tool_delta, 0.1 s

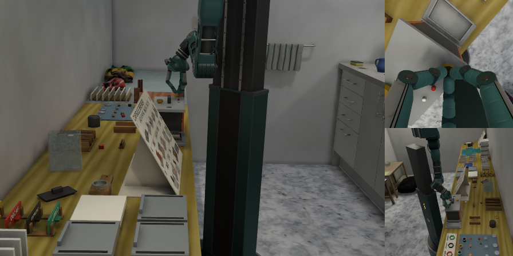R -52 427 2130, 0 100 0, 99 0 15, 6, tips 0 -12 151, 9 5 151, -9 5 151. Base. Camera 620, 1 27 96, 100 -3 0

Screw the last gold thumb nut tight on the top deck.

R498500507499500550508t500497502i504502502m496502502 B500500500
